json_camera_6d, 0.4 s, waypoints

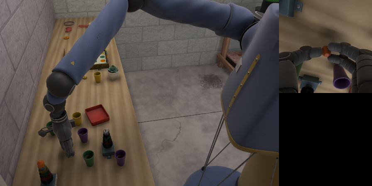R -300 240 963, 0 80 61, -45 -54 71, 11, tips 0 -18 159, 15 14 160, -15 16 160. Camera 1556, 1 -80 -60
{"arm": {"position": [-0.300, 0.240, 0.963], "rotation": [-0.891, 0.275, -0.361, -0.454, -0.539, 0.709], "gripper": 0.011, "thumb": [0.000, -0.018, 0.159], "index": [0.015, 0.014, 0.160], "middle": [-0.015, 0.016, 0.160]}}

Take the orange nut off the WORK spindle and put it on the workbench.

{"arm": {"position": [-0.301, 0.247, 0.968], "rotation": [-0.927, 0.224, -0.301, -0.375, -0.569, 0.732], "gripper": 0.000, "thumb": [0.000, -0.016, 0.158], "index": [0.015, 0.013, 0.159], "middle": [-0.015, 0.010, 0.157]}}
